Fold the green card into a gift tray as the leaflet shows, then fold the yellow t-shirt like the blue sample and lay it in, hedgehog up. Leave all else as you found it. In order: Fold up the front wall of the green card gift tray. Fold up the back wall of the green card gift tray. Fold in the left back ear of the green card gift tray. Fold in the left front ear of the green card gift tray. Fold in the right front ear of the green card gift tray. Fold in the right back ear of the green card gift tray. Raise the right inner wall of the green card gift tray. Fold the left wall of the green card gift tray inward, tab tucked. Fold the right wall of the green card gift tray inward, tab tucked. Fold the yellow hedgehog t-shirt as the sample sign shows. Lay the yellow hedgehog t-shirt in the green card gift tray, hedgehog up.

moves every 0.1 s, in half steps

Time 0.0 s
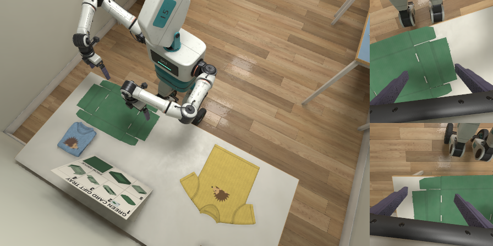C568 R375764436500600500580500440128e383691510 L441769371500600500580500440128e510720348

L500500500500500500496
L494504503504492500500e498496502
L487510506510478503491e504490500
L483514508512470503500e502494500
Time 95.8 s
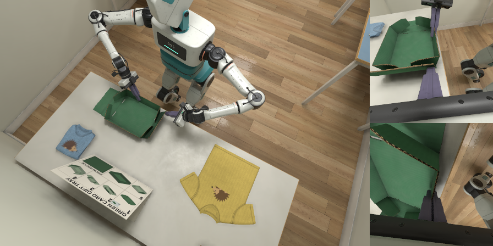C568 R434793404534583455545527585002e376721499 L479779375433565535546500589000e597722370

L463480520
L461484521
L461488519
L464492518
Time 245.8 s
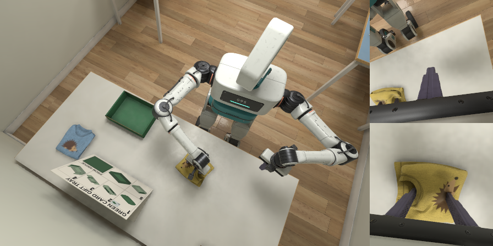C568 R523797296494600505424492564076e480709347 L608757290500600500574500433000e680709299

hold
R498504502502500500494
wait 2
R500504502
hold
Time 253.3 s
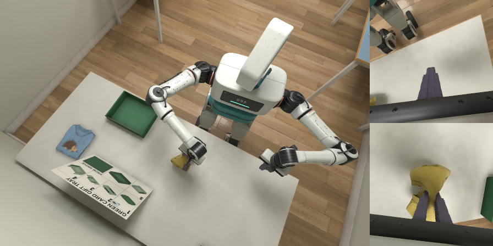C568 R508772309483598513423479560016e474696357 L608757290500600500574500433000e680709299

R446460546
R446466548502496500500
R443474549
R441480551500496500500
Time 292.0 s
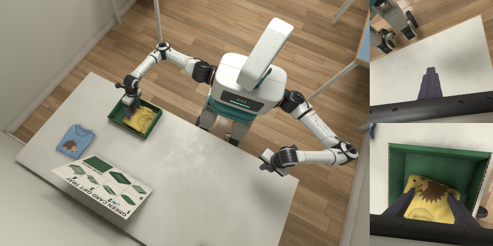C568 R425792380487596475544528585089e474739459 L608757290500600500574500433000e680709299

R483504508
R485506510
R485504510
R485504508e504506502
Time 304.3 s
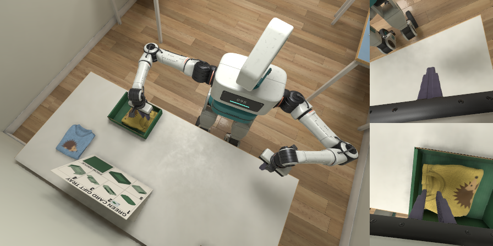C568 R448782369504600498411504546026e460725444 L608757290500600500574500433000e680709299

R481446522502500502540e502506502
R476450529502500502537e503510504
R474452533502500502540
R473454537504500502527
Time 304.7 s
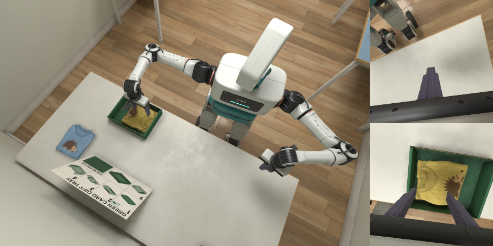C568 R443771375502600498411503546095e461726445 L608757290500600500574500433000e680709299

R471454537504500502533e503490508
R471452535502500502500e504480513
R476456533502500502500e503482508
R485474520502500502500
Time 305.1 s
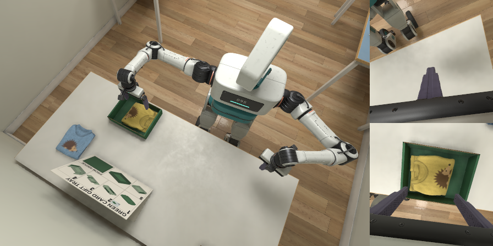C568 R437760383501600499411501546128e462724447 L608757290500600500574500433000e680709299

R493492507
hold
hold
R526496487498500504500e503494506 L500496500500500500526
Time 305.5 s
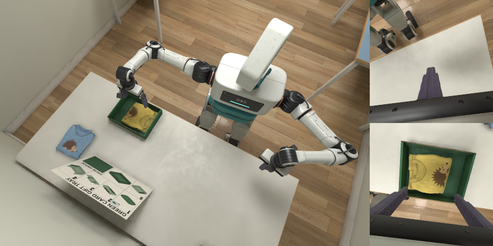C568 R436759384500600500411500546128e462723447 L608757290500600500574500433000e680709299

R552490474491500505500e507488511 L500492500500500500540
R560486469489500505500e506484513 L500490500500500502540
R558486469490500503500e503484506 L500492500500500500540
R558488469492500503500e500490502 L500492500500500500540
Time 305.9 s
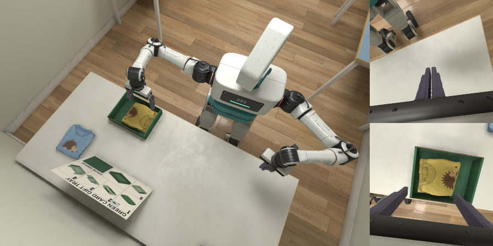C568 R448757378496600493411500546128e463720449 L608755290500600500574500433015e680708299

R558486469489500505500e498498498 L500490500500500500540
R560486469489500505500 L500490500500500500540
R560486469490500503500 L500490500500500500540
R558488469490500503500 L500492500500500500540
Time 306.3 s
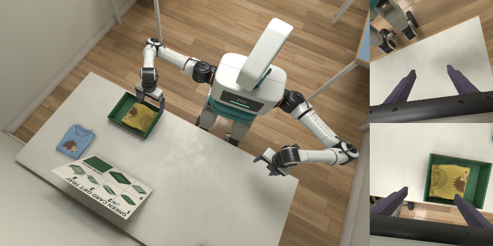C568 R461754371492599486411499546128e462720448 L608753290500600500574500433095e679707299

R554488472492500503500 L500492500500500500533e500488502
R534492484494498501500 Le500488502
hold
R500500500
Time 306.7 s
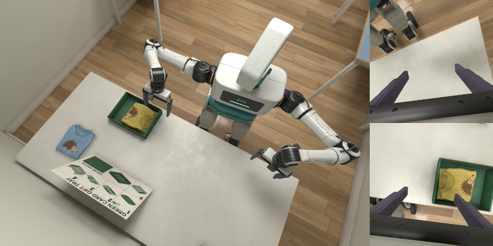C568 R469752367490598481411500546128e461719446 L608752290500600500574500433128e679706299

L500500500
hold
hold
hold
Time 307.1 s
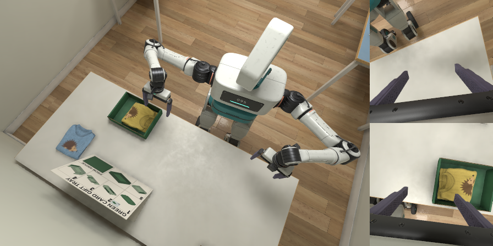C568 R469752367491598481411500546128e461719446 L608752290500600500574500433128e679706299

hold
hold
hold
hold
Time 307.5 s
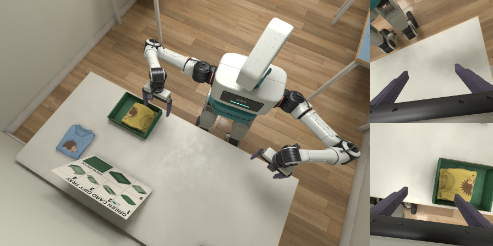C568 R469752367491598481411500546128e461719446 L608752290500600500574500433128e679706299

done
